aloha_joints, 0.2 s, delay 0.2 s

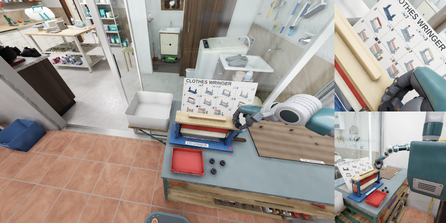R joints 117 77 -123 115 79 -46 21, 510 -274 202, 0 0 -100, 93 36 0, 18, tips 16 30 124, 24 62 126, 6 62 124, -9 41 57, -21 40 52. Torso joints 791. Base. Camera 133 6 633, 69 10 -72, 14 -99 0
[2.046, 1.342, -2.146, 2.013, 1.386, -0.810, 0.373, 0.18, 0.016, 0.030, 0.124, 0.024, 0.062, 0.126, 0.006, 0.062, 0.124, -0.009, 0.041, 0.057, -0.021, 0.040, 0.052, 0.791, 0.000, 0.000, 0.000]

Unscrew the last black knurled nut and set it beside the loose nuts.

[1.922, 1.283, -2.029, 1.761, 2.052, -0.902, -0.717, 0.03, 0.017, 0.042, 0.121, 0.022, 0.053, 0.123, 0.006, 0.058, 0.123, -0.010, 0.041, 0.057, -0.021, 0.041, 0.051, 0.791, 0.000, 0.000, 0.000]
